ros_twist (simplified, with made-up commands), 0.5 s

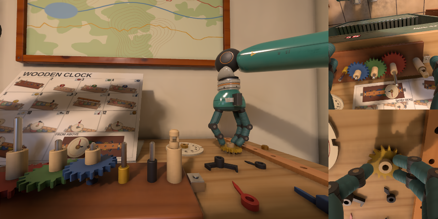R 512 -220 38, 0 -1 -100, -1 -100 1, 27, tips 0 -22 145, 12 21 147, -12 21 147. L 276 183 165, 0 1 -100, 19 98 1, 126, tips 0 75 145, 12 -73 147, -12 -74 147. Base. Camera 197 -6 122, 100 -6 2, -6 -100 0

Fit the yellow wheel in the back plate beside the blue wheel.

right_twist: {linear: {x: 0.001, y: 0.000, z: -0.005}, angular: {x: 0.00, y: 0.00, z: 0.01}}
right_gripper: {position: 0.025}
right_thumb: {thumb_x: 0.000, thumb_y: 0.005, thumb_z: 0.000}
right_index: {index_x: 0.000, index_y: -0.004, index_z: -0.001}
right_middle: {middle_x: 0.000, middle_y: -0.004, middle_z: 0.000}
left_twist: {linear: {x: 0.000, y: 0.000, z: 0.000}, angular: {x: 0.00, y: 0.00, z: 0.00}}
left_gripper: {position: 0.126}
left_thumb: {thumb_x: 0.000, thumb_y: 0.000, thumb_z: 0.000}
left_index: {index_x: 0.000, index_y: 0.000, index_z: 0.000}
left_middle: {middle_x: 0.000, middle_y: 0.000, middle_z: 0.000}
cmd_vel: {linear: {x: 0.000, y: 0.000}, angular: {z: 0.000}}
